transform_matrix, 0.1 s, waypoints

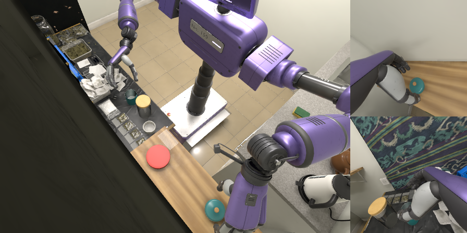R 586 -257 201, 21 80 -57, 97 -22 5, 118, tips 26 10 218, 37 154 219, 7 154 219, -22 155 213, -48 158 190. L 726 671 464, 6 -6 -100, -75 -66 -1, 120, tips 27 -9 218, 37 -154 219, 7 -155 219, -22 -156 213, -48 -159 190. Camera 911 525 1290, -34 -30 -89, -75 66 6
right matrix: 0.079 0.975 0.208 0.586 0.565 -0.216 0.797 -0.257 0.822 0.055 -0.568 0.201; gripper: 0.118; thumb: 0.026 0.010 0.218; index: 0.037 0.154 0.219; middle: 0.007 0.154 0.219; ring: -0.022 0.155 0.213; little: -0.048 0.158 0.190
left matrix: 0.655 -0.753 0.061 0.726 -0.751 -0.657 -0.057 0.671 0.083 -0.008 -0.996 0.464; gripper: 0.120; thumb: 0.027 -0.009 0.218; index: 0.037 -0.154 0.219; middle: 0.007 -0.155 0.219; ring: -0.022 -0.156 0.213; little: -0.048 -0.159 0.190

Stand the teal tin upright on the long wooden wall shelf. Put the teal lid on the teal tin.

right matrix: 0.076 0.971 0.226 0.585 0.565 -0.229 0.793 -0.260 0.821 0.067 -0.566 0.195; thumb: 0.027 0.010 0.218; little: -0.049 0.158 0.190
left matrix: 0.642 -0.765 0.047 0.728 -0.764 -0.643 -0.044 0.673 0.064 -0.008 -0.998 0.460; index: 0.037 -0.155 0.219
